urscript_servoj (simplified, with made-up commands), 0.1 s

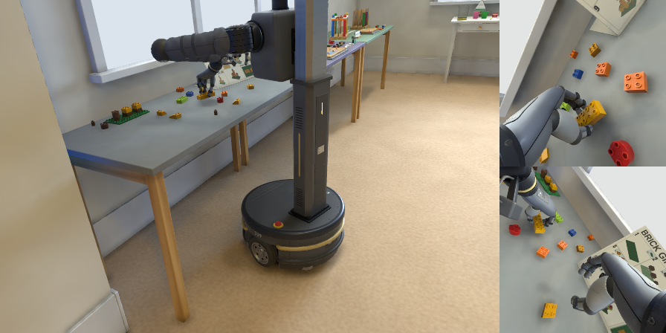R joints 90 56 -88 124 75 -58 27, 469 -124 903, 0 0 -100, 70 71 0, 46, tips 15 16 124, 23 77 126, 6 77 125, -10 40 66, -21 40 59. L joints 84 37 -105 130 39 -96 92, 440 143 800, -1 26 -97, -100 -2 0, 26, tips 15 -26 124, 24 -66 125, 5 -66 125, -10 -40 61, -21 -40 55. Torso joints 589. Base. Camera -1044 1208 1266, 67 -60 -44, -69 -72 -6
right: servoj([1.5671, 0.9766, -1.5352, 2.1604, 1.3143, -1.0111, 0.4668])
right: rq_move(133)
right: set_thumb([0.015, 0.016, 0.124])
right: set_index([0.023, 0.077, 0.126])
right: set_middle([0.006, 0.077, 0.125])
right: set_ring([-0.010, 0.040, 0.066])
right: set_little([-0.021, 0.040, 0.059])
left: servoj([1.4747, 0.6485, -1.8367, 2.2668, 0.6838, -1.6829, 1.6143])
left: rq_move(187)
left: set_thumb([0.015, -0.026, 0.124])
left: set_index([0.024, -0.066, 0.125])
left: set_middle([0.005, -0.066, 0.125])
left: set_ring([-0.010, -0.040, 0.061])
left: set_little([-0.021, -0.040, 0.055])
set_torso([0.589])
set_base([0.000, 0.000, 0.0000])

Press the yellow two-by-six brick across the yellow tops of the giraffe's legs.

right: servoj([1.5688, 0.9754, -1.5345, 2.1604, 1.3155, -1.0130, 0.4678])
left: servoj([1.5368, 0.7850, -1.8125, 2.2630, 0.7568, -1.6184, 1.5061])
left: rq_move(226)
left: set_thumb([0.019, -0.057, 0.112])
left: set_index([0.022, -0.050, 0.121])
left: set_middle([0.005, -0.051, 0.119])
left: set_ring([-0.010, -0.041, 0.058])
left: set_little([-0.021, -0.040, 0.054])
set_base([0.000, 0.000, -0.0004])
